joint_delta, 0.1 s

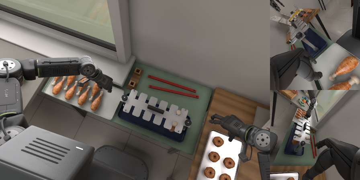R joints 105 93 -114 108 117 -57 -55, 410 -378 1032, 0 0 -100, 50 86 0, 81, tips 13 -11 103, 20 88 105, 5 90 105, -9 34 55, -18 33 50. L joints 67 51 -98 99 93 -48 -51, 440 170 864, 0 17 -99, 2 99 17, 18, tips 13 -18 105, 13 -60 105, 6 -36 62, -8 -33 56, -17 -33 50. Torso joints 800. Base. Camera 159 -131 1839, 32 15 -93, 38 -92 -2

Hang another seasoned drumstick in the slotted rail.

Rt500500500i501501499m500500500r500500500l501500499 L459503497451504525439501t500500500i500500500m500500500r500500500l500500500 B500500500
